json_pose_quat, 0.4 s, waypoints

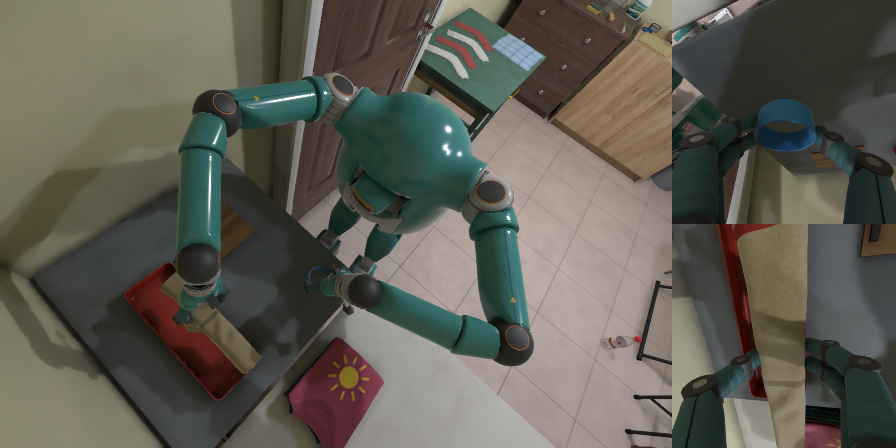R 634 -162 137, 15 -3 -99, -98 12 -15, 44, tips 0 -32 145, 12 28 147, -12 29 147. L 379 6 73, -17 -46 -87, 89 -45 6, 57, tips 0 39 146, 12 -35 146, -12 -34 147. Base. Camera 692 68 924, -49 -13 -86, -56 81 20
{"right": {"position": [0.634, -0.162, 0.137], "rotation": [0.047, -0.661, 0.747, -0.059], "gripper": 0.044, "thumb": [0.000, -0.032, 0.145], "index": [0.012, 0.028, 0.147], "middle": [-0.012, 0.029, 0.147]}, "left": {"position": [0.379, 0.006, 0.073], "rotation": [0.156, 0.829, 0.500, -0.198], "gripper": 0.057, "thumb": [0.000, 0.039, 0.146], "index": [0.012, -0.035, 0.146], "middle": [-0.012, -0.034, 0.147]}, "base": [0.000, 0.000, 0.000]}

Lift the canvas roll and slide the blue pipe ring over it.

{"right": {"rotation": [0.047, -0.661, 0.746, -0.059], "gripper": 0.029, "thumb": [0.000, 0.003, 0.131], "index": [0.012, 0.002, 0.137], "middle": [-0.012, 0.001, 0.137]}, "left": {"position": [0.413, 0.044, 0.104], "rotation": [0.244, 0.903, 0.336, -0.110], "gripper": 0.042, "thumb": [0.000, 0.030, 0.145], "index": [0.012, -0.028, 0.146], "middle": [-0.012, -0.027, 0.146]}}
